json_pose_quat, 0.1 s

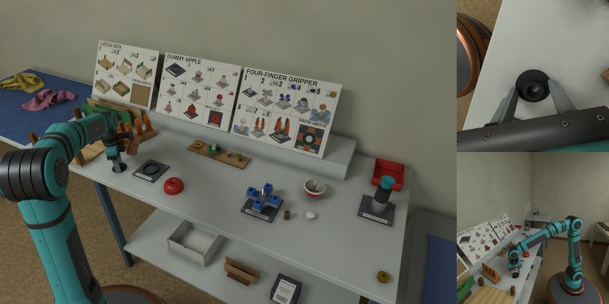R -92 616 18, 0 0 -100, -35 94 0, 54. Base. Camera 563 -353 891, -13 78 -61, 99 15 -3
{"arm": {"position": [-0.092, 0.616, 0.018], "rotation": [0.001, -0.175, 0.984, -0.001], "gripper": 0.054}, "base": [0.000, 0.000, 0.000]}

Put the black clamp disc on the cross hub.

{"arm": {"position": [-0.093, 0.617, 0.018], "rotation": [0.001, -0.175, 0.984, -0.002], "gripper": 0.014}}
